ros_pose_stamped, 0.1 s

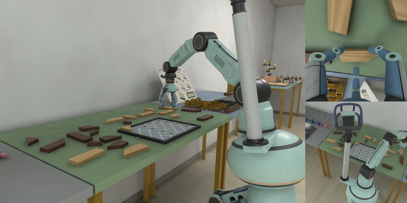R 539 -218 835, 1 -4 -100, 96 -30 2, 70, tips 0 -42 147, 37 22 147, -37 22 146. Base. Camera -335 1126 1130, 59 -79 -17, -80 -61 2
pose: {position: {x: 0.5389, y: -0.2179, z: 0.8350}, orientation: {x: 0.805, y: 0.593, z: -0.008, w: 0.018}}
gripper: {position: 0.0697}
thumb: {thumb_x: 0.0000, thumb_y: -0.0425, thumb_z: 0.1468}
index: {index_x: 0.0373, index_y: 0.0215, index_z: 0.1469}
middle: {middle_x: -0.0373, middle_y: 0.0215, middle_z: 0.1464}
base: {forward: 0.0000, left: 0.0000, turn_left: 0.000}

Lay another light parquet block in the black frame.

pose: {position: {x: 0.5420, y: -0.2166, z: 0.8297}, orientation: {x: 0.806, y: 0.591, z: -0.006, w: 0.018}}
gripper: {position: 0.0701}
thumb: {thumb_x: 0.0000, thumb_y: -0.0426, thumb_z: 0.1468}
index: {index_x: 0.0371, index_y: 0.0210, index_z: 0.1469}
middle: {middle_x: -0.0376, middle_y: 0.0216, middle_z: 0.1464}
base: {forward: -0.0002, left: -0.0001, turn_left: 0.000}
